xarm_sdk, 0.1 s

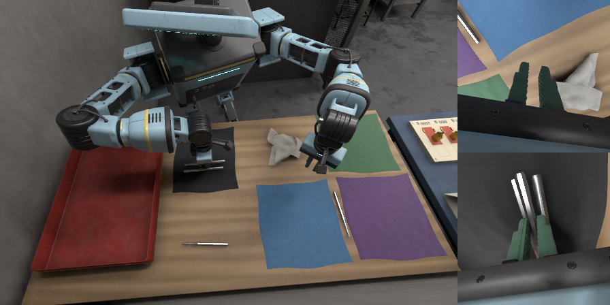R 429 -153 888, 0 0 -100, 95 -31 0, 11. L 617 150 959, 1 -1 -100, -84 -54 0, 15. Base. Camera 819 -199 1597, -48 16 -86, 38 92 -4
right.set_servo_cartesian([429.4, -153.3, 887.6, -179.9, 0.2, 72.2])
right.set_gripper_position(87)
left.set_servo_cartesian([616.6, 149.9, 959.1, -179.9, -0.5, -57.3])
left.set_gripper_position(118)
base.move(0.0, 0.0, 0.0)

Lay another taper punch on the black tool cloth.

right.set_servo_cartesian([428.4, -157.6, 877.9, -179.8, 0.2, 72.3])
right.set_gripper_position(0)
left.set_servo_cartesian([616.6, 149.9, 959.0, -179.9, -0.5, -57.4])
